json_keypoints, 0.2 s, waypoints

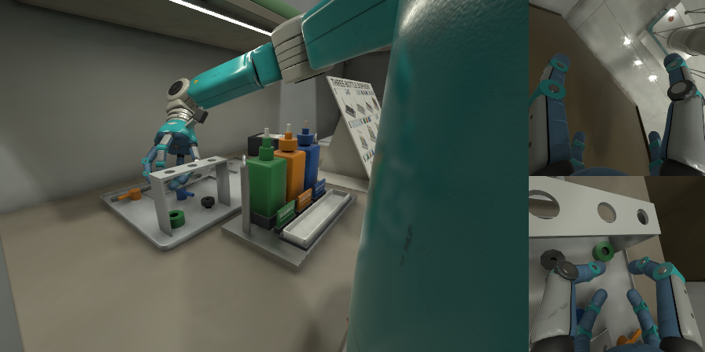R 477 -317 72, -38 64 -67, 85 53 3, 40, tips 0 -26 123, 27 0 123, 0 27 124, -26 0 123. L 359 397 278, 0 0 -100, 0 -100 0, 126, tips 0 73 123, 73 0 123, 0 -73 123, -73 0 123. Base. Head -60 20. Camera 124 -80 221, 47 -81 -35, -86 -51 0
{"right": {"points": [522.3, -393.9, 151.8, 451.3, -332.9, 71.0, 502.2, -300.9, 72.7], "thumb": [0.0, -26.5, 122.6], "index": [26.8, 0.0, 123.1], "middle": [0.0, 27.0, 123.6], "ring": [-26.3, 0.0, 122.9]}, "left": {"points": [359.0, 396.8, 397.8, 358.6, 323.7, 277.8, 358.8, 469.8, 277.8], "thumb": [0.0, 72.7, 123.1], "index": [72.8, 0.0, 123.1], "middle": [0.0, -72.8, 123.1], "ring": [-72.8, 0.0, 123.1]}, "base": [0.0, 0.0, 0.000], "head": [-1.039, 0.357]}

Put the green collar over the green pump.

{"right": {"points": [520.6, -387.0, 138.2, 441.7, -327.6, 62.5, 497.8, -293.8, 59.0], "thumb": [0.0, -29.5, 123.6], "index": [22.8, 0.0, 123.1], "middle": [0.0, 30.0, 123.6], "ring": [-22.8, 0.0, 123.4]}, "left": {"points": [359.2, 397.0, 397.7, 359.1, 323.9, 277.7, 359.1, 470.0, 277.7]}, "base": [0.1, 0.0, 0.001]}
